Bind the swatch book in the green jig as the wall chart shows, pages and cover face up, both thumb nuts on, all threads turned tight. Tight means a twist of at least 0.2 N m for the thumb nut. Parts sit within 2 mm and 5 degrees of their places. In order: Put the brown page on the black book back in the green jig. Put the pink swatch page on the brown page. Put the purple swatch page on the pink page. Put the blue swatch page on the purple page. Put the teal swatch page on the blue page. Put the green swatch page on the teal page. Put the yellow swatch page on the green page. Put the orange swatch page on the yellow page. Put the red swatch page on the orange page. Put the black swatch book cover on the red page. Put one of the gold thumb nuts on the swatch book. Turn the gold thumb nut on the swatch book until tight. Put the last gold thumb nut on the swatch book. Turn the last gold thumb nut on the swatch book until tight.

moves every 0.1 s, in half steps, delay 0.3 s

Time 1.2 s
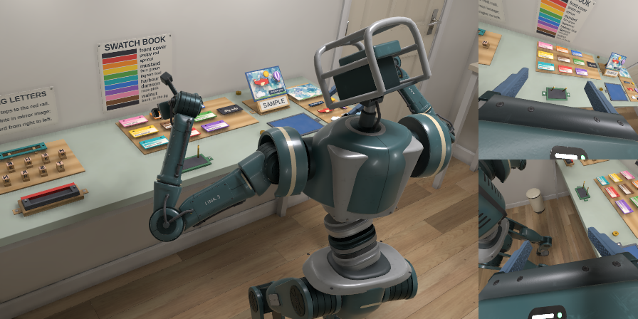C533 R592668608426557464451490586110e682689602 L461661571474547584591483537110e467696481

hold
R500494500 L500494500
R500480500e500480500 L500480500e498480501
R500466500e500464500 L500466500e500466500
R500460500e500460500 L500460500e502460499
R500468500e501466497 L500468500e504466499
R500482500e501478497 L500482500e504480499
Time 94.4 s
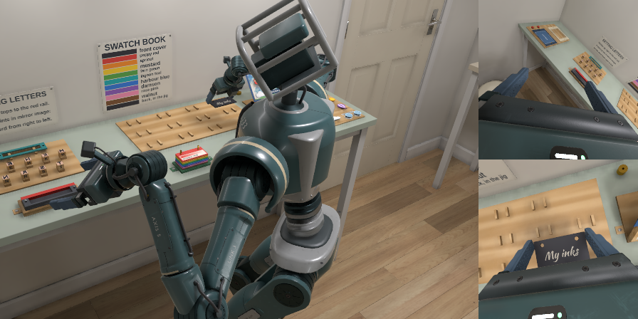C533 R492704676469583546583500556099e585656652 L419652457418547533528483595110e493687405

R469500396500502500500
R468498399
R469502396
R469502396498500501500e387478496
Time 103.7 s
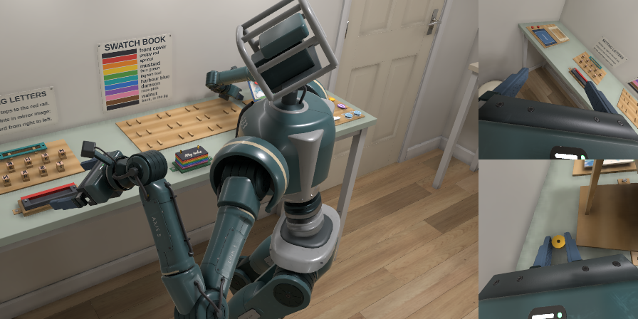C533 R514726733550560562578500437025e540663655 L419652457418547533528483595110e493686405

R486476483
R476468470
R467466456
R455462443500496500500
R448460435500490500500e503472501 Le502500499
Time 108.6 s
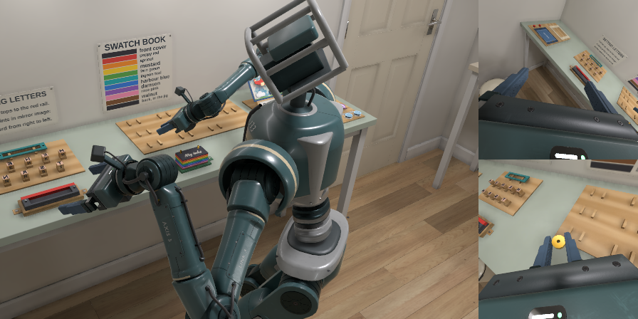C533 R447703609424561522528500596025e537647650 L427652452418547532528483595110e499686402

B459505501
B472504501
B487502501
hold
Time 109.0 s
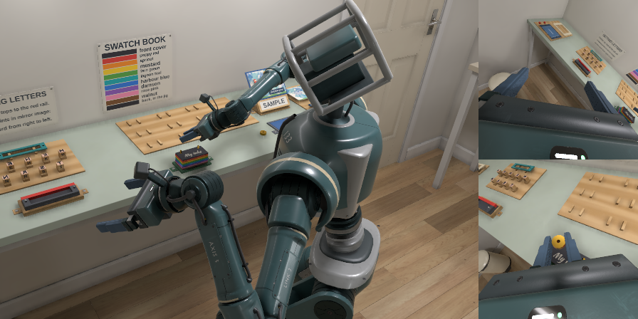C533 R468703597423560522528500596025e556647639 L448651441418547532527483595110e520686391

hold
hold
hold
hold
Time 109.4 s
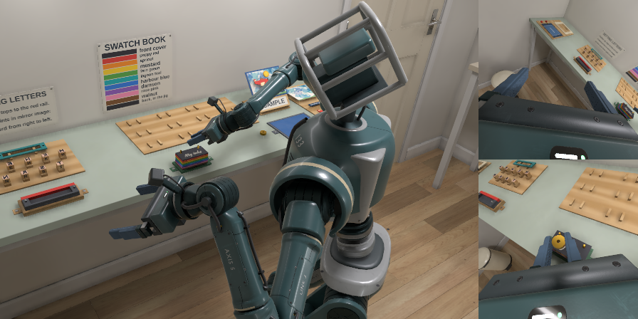C533 R472703595423560522528500596025e563647635 L453652438418547532527483595110e528686387

hold
R498512501
R496526501
R496528501
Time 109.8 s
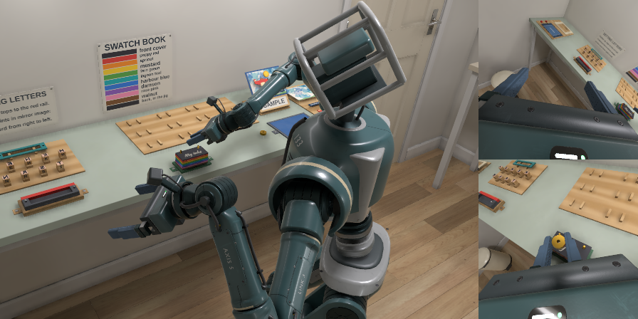C533 R472703595423560522527500596025e563647635 L452652438418547532527483595110e527686387

R498522501
R500512500
R500504500
hold
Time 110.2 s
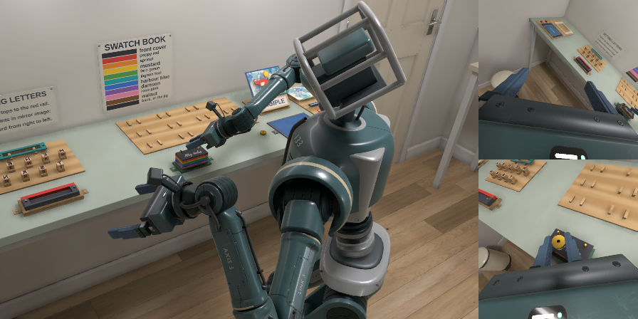C533 R471708595423560522528500596025e562649635 L452652438418547532527483595110e527686387

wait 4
R498498501
hold
hold
hold
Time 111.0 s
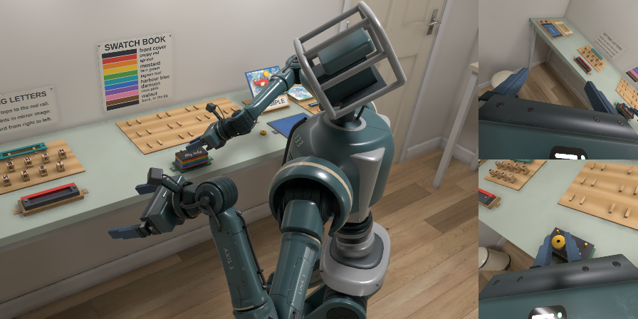C533 R471709595423560522527500596025e561650635 L453652438418547532527483595110e527686387

R480504504
R463506510
R461506510e478496490
R469504508e481492491
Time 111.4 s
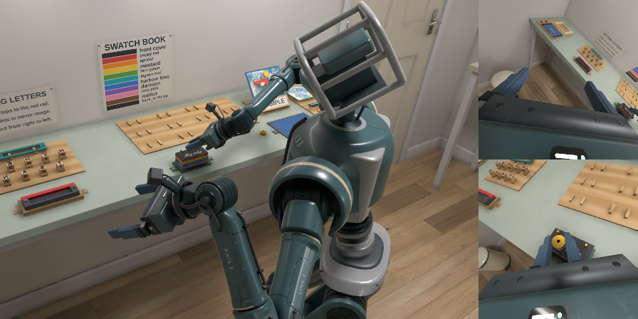C533 R470709595423560522527500596025e561650635 L453652438418547532527483595110e527686387

R482502504
hold
hold
hold
